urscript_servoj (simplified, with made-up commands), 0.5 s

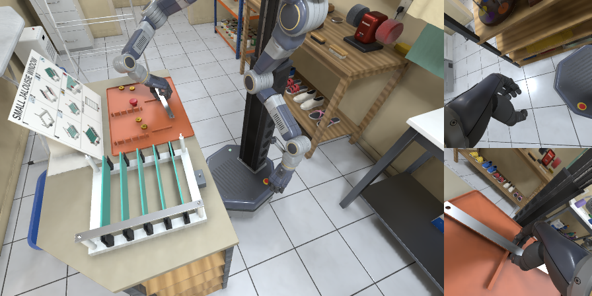R joints 60 58 -104 81 84 -100 -137, 324 -268 882, 0 0 -100, -96 27 0, 17, tips 15 30 124, 24 62 125, 7 62 125, -10 40 59, -20 38 56. L joints 87 -20 -9 85 10 -63 -82, 150 348 706, -42 0 -91, -91 0 42, 38, tips 15 -20 124, 21 -73 125, 4 -74 125, -12 -74 122, -28 -76 110. Torso joints 704. Base. Camera 693 568 1547, -43 -48 -77, -75 66 1
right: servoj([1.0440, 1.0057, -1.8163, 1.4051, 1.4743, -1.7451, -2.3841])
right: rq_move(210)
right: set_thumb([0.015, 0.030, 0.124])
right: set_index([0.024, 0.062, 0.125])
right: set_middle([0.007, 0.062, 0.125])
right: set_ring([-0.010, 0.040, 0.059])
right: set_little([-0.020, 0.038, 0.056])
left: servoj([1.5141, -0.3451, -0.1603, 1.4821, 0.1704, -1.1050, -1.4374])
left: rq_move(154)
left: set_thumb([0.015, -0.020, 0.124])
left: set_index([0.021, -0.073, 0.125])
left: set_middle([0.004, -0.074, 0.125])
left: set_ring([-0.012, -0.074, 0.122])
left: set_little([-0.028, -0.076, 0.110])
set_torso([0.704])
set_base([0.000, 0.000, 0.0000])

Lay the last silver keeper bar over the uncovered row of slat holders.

right: servoj([0.9541, 1.0936, -1.6886, 1.4229, 1.6665, -1.7235, -2.1047])
right: rq_move(249)
right: set_thumb([0.017, 0.047, 0.118])
right: set_index([0.023, 0.053, 0.122])
right: set_middle([0.006, 0.054, 0.122])
left: servoj([1.5139, -0.3448, -0.1611, 1.4824, 0.1697, -1.1054, -1.4361])
left: rq_move(153)
left: set_index([0.021, -0.074, 0.126])
set_base([0.000, 0.000, -0.0002])
